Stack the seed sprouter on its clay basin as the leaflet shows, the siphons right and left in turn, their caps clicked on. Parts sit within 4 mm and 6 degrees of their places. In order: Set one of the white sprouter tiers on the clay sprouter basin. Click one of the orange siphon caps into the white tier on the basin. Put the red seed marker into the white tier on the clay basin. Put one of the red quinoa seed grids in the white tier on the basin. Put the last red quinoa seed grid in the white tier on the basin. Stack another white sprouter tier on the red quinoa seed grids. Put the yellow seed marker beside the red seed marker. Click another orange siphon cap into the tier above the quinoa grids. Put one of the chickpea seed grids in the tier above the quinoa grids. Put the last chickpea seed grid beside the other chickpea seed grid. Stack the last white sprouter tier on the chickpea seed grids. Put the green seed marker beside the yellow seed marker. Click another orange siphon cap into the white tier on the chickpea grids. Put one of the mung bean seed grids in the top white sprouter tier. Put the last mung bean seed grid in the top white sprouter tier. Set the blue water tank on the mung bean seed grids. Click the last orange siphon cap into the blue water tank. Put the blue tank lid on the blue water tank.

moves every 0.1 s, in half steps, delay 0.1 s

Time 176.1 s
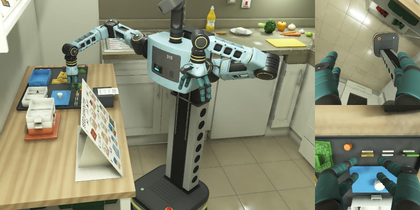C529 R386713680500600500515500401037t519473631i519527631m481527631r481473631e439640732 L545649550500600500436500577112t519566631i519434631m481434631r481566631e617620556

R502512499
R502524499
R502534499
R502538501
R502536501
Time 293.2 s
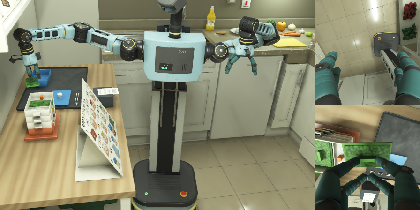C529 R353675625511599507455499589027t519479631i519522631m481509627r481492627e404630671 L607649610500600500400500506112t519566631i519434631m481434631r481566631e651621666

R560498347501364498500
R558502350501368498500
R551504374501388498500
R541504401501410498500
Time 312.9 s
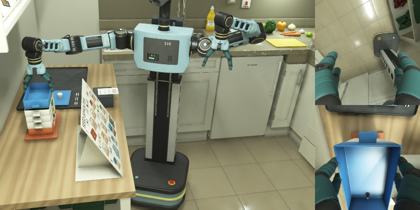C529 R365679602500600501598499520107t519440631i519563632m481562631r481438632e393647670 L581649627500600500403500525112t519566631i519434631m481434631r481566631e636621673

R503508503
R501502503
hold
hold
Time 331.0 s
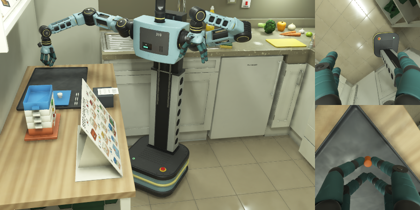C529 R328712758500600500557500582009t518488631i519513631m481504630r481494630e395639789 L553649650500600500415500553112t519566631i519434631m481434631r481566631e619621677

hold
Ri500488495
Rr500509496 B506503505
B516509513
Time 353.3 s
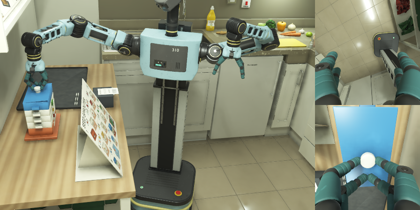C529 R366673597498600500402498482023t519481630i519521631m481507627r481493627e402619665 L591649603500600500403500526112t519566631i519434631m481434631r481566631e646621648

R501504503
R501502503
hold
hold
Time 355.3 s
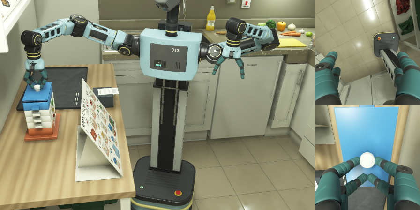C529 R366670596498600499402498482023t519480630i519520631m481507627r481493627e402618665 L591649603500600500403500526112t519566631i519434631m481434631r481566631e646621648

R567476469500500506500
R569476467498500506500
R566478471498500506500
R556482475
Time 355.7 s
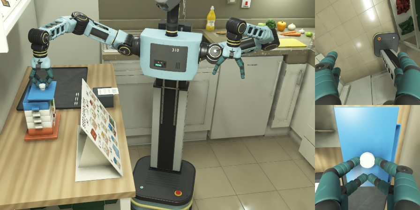C529 R375666592494600500402494482023t519480630i519520631m481507627r481493627e404615664 L591649603500600500403500526112t519566631i519434631m481434631r481566631e646621648

R540488484499500504500
hold
hold
hold
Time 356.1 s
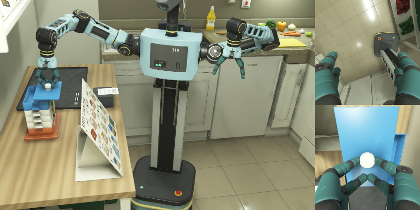C529 R382664588492600499402492482023t519480630i519520631m481507627r481493627e406612663 L591649603500600500403500526112t519566631i519434631m481434631r481566631e646621648

hold
R483502511499500497500
R465504521499500496500
R439510533500500494500
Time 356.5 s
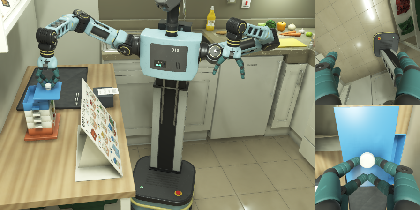C529 R381664589492600499402492482023t519480630i519520631m481507627r481493627e405612664 L591649603500600500403500526112t519566631i519434631m481434631r481566631e646621648

R426512541501500492500
R423518543503500492500
R433522538502500494500
R454526526501500496500
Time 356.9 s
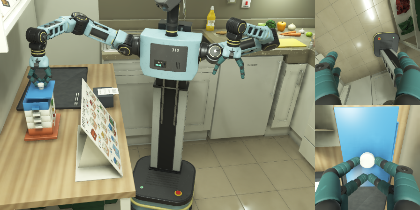C529 R371667594497600499402497482023t519480630i519520631m481507627r481493627e404615665 L591649603500600500403500526112t519566631i519434631m481434631r481566631e646621648

R475526517
R490520509
hold
hold
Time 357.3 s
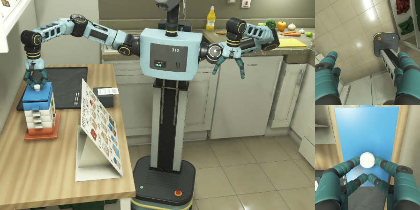C529 R366671597498600500402498482023t519480630i519520631m481507627r481493627e402618665 L591649603500600500403500526112t519566631i519434631m481434631r481566631e646621648

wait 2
R502502501
R502506501
R502510501
hold
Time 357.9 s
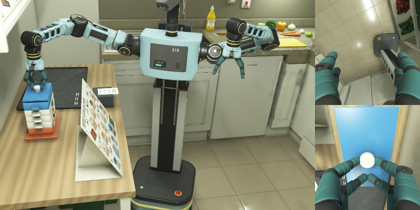C529 R366671597498600500402498482023t519480630i519520631m481507627r481493627e402618665 L591649603500600500403500526112t519566631i519434631m481434631r481566631e646621648

hold
R501498503
hold
R501498503
hold
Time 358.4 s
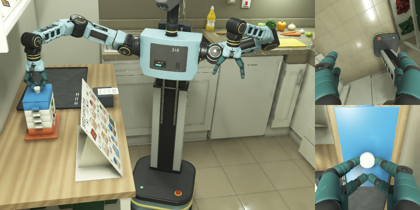C529 R366673597498600500402498482023t519480630i519519631m481507627r481493627e402619665 L591649603500600500403500526112t519566631i519434631m481434631r481566631e646621648

hold
hold
hold
R501500503
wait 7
R504490501
R504480501
R511472498500502500500
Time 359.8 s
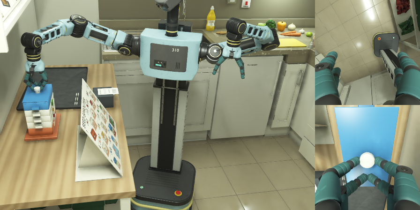C529 R366673597498600500402498482023t519480631i519519631m481507627r481493627e402619665 L591649603500600500403500526112t519566631i519434631m481434631r481566631e646621648

R520468492
R538470484
R554472475
R564474470
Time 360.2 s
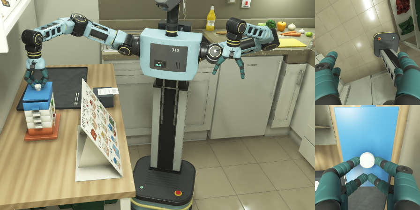C529 R368669596498600500402498483023t519480631i519519631m481507627r481493627e403617664 L591649603500600500403500526112t519566631i519434631m481434631r481566631e646621648

R569474467
R564478470501498498500
R556480475
R538486484
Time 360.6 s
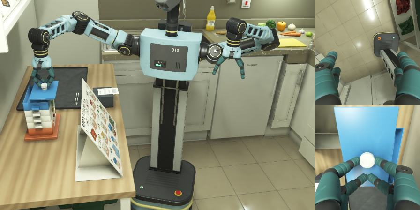C529 R378665590498600500402498482023t519480631i519519631m481507627r481493627e405613663 L591649603500600500403500526112t519566631i519434631m481434631r481566631e646621648

hold
hold
hold
hold
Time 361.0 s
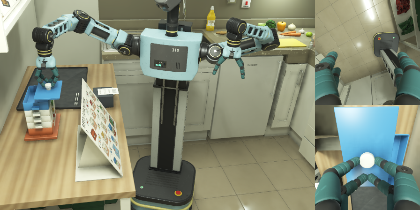C529 R382664588499600500402499482023t519480631i519519631m481507627r481493627e406612661 L591649603500600500403500526112t519566631i519434631m481434631r481566631e646621648

R483502511
R465506521
R441512534498502499500
R426516541
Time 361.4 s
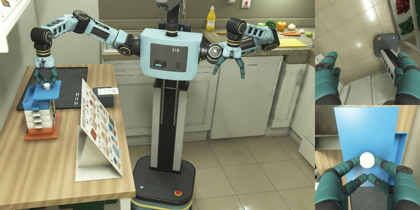C529 R379664590499600500402499482023t519480631i519519631m481507627r481493627e406612662 L591649603500600500403500526112t519566631i519434631m481434631r481566631e646621648

R425520543
R433524540
R454526528
R475528517
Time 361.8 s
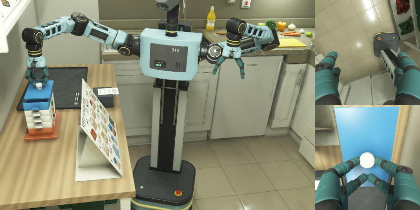C529 R368668596500600499402499483023t519480631i519519631m481507627r481493627e403616664 L591649603500600500403500526112t519566631i519434631m481434631r481566631e646621648

hold
R499510504
hold
hold
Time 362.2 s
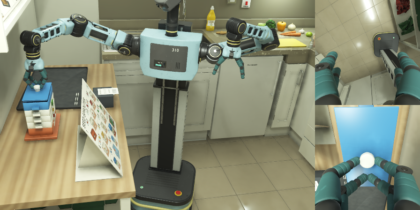C529 R366671597499600500402499483023t519480631i519519631m481507627r481493627e403618664 L591649603500600500403500526112t519566631i519434631m481434631r481566631e646621648

hold
R501500503
R503504503
R503510503502498501500
hold
R501506503
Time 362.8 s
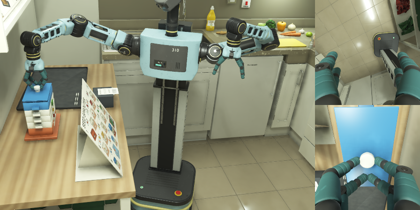C529 R366672597499600500402499482023t519480631i519519631m481507627r481493627e402618665 L591649603500600500403500526112t519566631i519434631m481434631r481566631e646621648

R501500503
hold
R501498503
R502500501
hold
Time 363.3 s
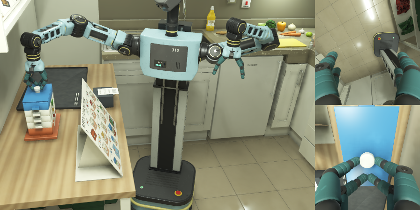C529 R366673597499600501402499482023t519480631i519519631m481507627r481493627e402618664 L591649603500600500403500526112t519566631i519434631m481434631r481566631e646621648

hold
R503498503
hold
hold
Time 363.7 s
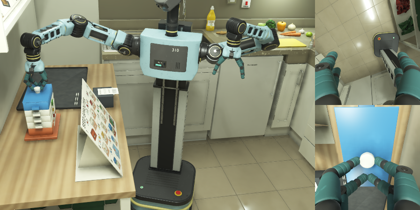C529 R366673597499600501402499482023t519480631i519519631m481507627r481493627e402618664 L591649603500600500403500526112t519566631i519434631m481434631r481566631e646621648

hold
R501500503
R501502503t500508498i500487495m500499499
Rt500503500i500496499m500499500r500501500
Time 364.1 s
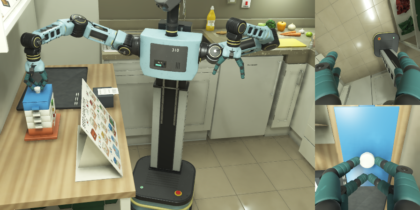C529 R366673597499600501402499482023t519480631i519519631m481507627r481493627e402618664 L591649603500600500403500526112t519566631i519434631m481434631r481566631e646621648

Rt500499500i500501500m500501500r500499500
Rt500497500i500503500m500503500r500497500
Rt500495500i500505500m500505501r500495501
R502500501t500491500i500509500m500515503r500485503
Rt500495500i500506500m500516503r500484503
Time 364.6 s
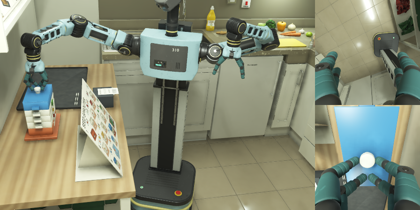C529 R366673597499600500402499482030t519477631i519523631m481509627r481491627e402618664 L591649603500600500403500526112t519566631i519434631m481434631r481566631e646621648

Rm500514503r500486503
Rm500509502r500491502
hold
hold
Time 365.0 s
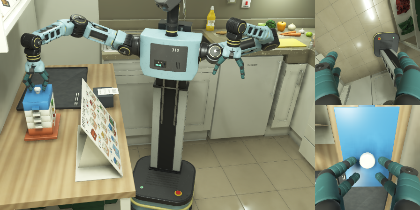C529 R366673597499600501402499482041t519471631i519529631m481525631r481475631e402618664 L591649603500600500403500526112t519566631i519434631m481434631r481566631e646621648

Rm500502500r500498500
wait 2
R501480503
R504462506t500494500i500506500m500506500r500494500
R516440514t500482500i500518500m500518500r500482500
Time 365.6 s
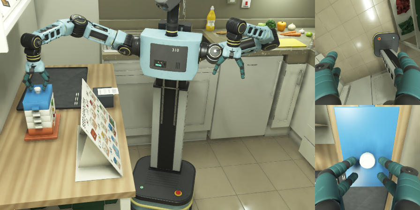C529 R366673597499600501402499482041t519471631i519529631m481528631r481472631e402618664 L591649603500600500403500526112t519566631i519434631m481434631r481566631e646621648

R535430527t500482500i500519500m500519500r500481500
R568434554i500514500m500514500r500486500
R598446578
R619456594500500500500e494526617
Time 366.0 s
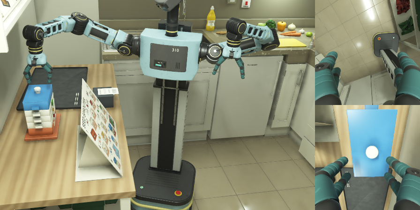C529 R370664600499600500402499482076t519454631i519546631m481546631r481454631e403616669 L591649603500600500403500526112t519566631i519434631m481434631r481566631e646621648

R625462596e510508614
R608472583e520490592
R583482566
R551490542
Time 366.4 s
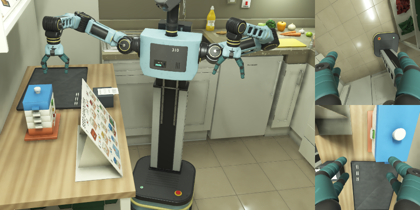C529 R387657613497600499402497481079t519452631i519548631m481548631r481452631e403619687 L591649603500600500403500526112t519566631i519434631m481434631r481566631e646621648

R525496524
hold
hold
hold
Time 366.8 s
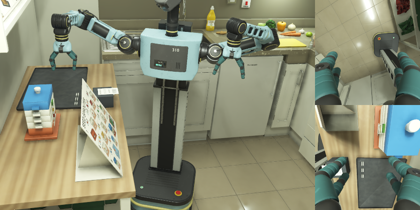C529 R393656618498600500402498482079t519452631i519548631m481548631r481452631e405618692 L591649603500600500403500526112t519566631i519434631m481434631r481566631e646621648

hold
hold
hold
hold
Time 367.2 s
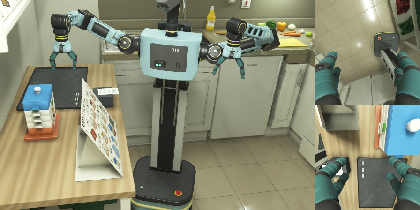C529 R393656619499600500402499482079t519452631i519548631m481548631r481452631e405618692 L591649603500600500403500526112t519566631i519434631m481434631r481566631e646621648

hold
hold
hold
hold
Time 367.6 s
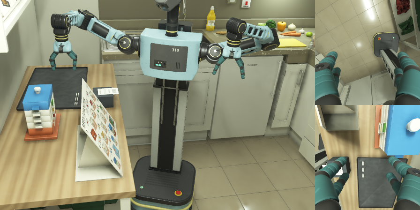C529 R393656619499600500402499482079t519452631i519548631m481548631r481452631e405618692 L591649603500600500403500526112t519566631i519434631m481434631r481566631e646621648

done
